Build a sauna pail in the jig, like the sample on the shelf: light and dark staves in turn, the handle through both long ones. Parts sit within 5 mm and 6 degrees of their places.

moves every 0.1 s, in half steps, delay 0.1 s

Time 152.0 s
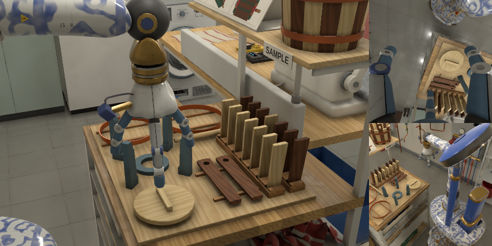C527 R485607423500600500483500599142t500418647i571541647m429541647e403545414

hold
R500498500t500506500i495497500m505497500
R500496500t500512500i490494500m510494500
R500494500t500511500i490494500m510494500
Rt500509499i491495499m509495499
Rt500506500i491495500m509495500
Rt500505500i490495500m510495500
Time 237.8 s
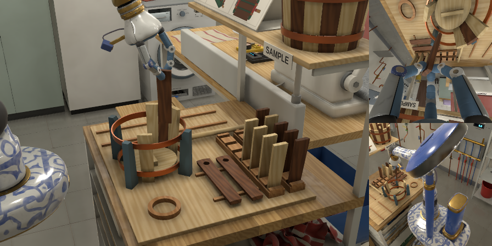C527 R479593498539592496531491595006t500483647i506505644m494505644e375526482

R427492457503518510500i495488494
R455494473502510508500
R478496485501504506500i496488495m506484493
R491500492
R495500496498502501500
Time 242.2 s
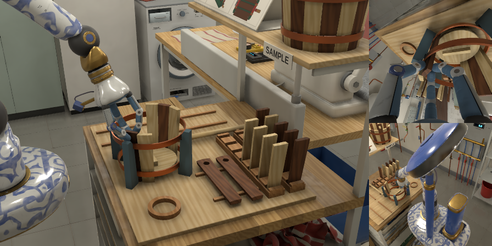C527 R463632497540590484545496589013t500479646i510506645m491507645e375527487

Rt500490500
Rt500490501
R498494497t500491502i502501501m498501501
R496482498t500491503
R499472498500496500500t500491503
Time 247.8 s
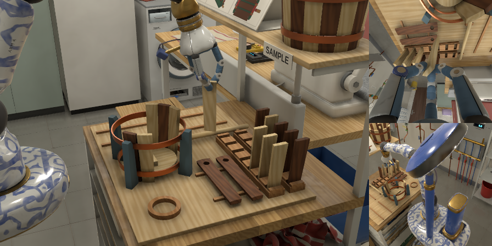C527 R508603512530595496538492592007t500484647i506506644m493506644e415533480

R389454511498570501500
R386468510499570503500t500520489i495485493m505486494
R385478508499570503500
R382484508499570503500m504486494
R382488508499568503500
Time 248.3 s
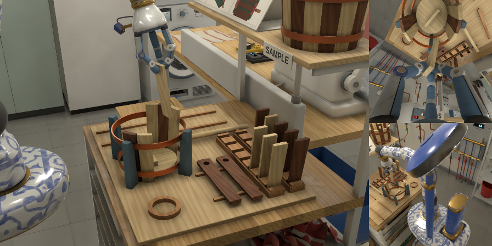C527 R476594514522595478587491549007t500484647i507506644m493506644e395527482

R387490507501566502500t500521488i496485494m503486495
R402490506501558502500
R419492503501546502500
R446496503501530502500
R470498504499518503500
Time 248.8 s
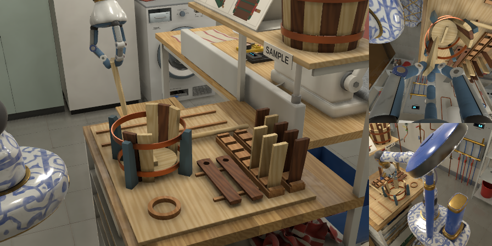C527 R451592515511595472599490503007t500484647i507506644m493506644e383526479

R488498502499510503500
R496498500
R497498499
Rt500522488i497486494m502486495
hold
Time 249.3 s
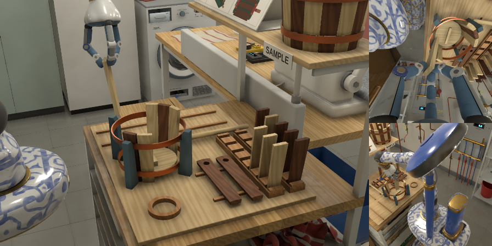C527 R449591515508595471600491499007t500484647i507506644m493506644e383526479

R500500500
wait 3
R496506500498504501500
R492514502496506505500
R497528502
R503542501
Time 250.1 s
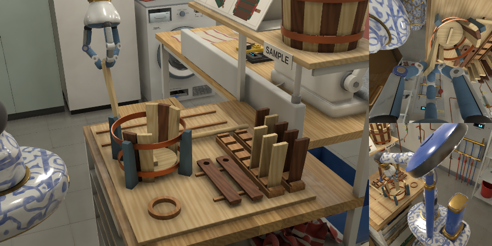C527 R448594515506595469600493496007t500484647i507506644m493506644e384526480

R504556500
R506566499
R506570499
R504568500501500497500
R504560500
